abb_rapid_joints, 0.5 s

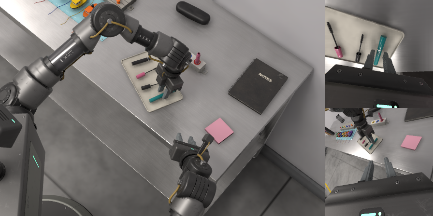R joints 87 1 -58 66 -70 9 86, 587 151 1030, -2 81 -59, 93 -20 -30, 30. L joints -58 146 30 81 -58 43 -24, 545 417 880, -19 -9 -98, 43 -90 0, 24. Torso joints 619. Camera 408 -462 2326, 8 49 -87, 100 -7 5
T_ROB_R: MoveAbsJ [86.9,1.4,-57.6,66.3,-70.0,8.8,85.6], vmax, fine, tool0;
T_ROB_R: g_MoveTo 30.3;
T_ROB_L: MoveAbsJ [-57.9,146.3,29.8,81.3,-58.2,42.8,-23.8], vmax, fine, tool0;
T_ROB_L: g_MoveTo 24.2;
Set_torso [619.5];

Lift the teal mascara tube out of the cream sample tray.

T_ROB_L: MoveAbsJ [-59.1,145.7,30.1,82.2,-57.2,41.2,-22.9], vmax, fine, tool0;
